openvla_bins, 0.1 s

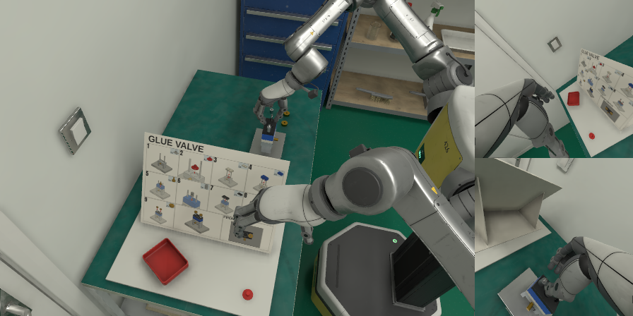R 111 -133 1138, -2 64 77, -100 3 -5, 25, tips 15 30 134, 26 71 136, 7 72 135, -11 43 71. L 71 128 612, -2 64 77, 97 19 -14, 104, tips 9 10 133, 25 -112 135, 7 -113 135, -11 -113 131. Base. Camera 963, 2 -64 -77

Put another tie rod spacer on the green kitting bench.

128 131 131 128 128 128 63 128 128 128 128 128 128 128 128 128 128 128 128 128 128 128 128 128 128 255 128 128 128 128 128 128 128 128 128 128 128 128 128 128 128
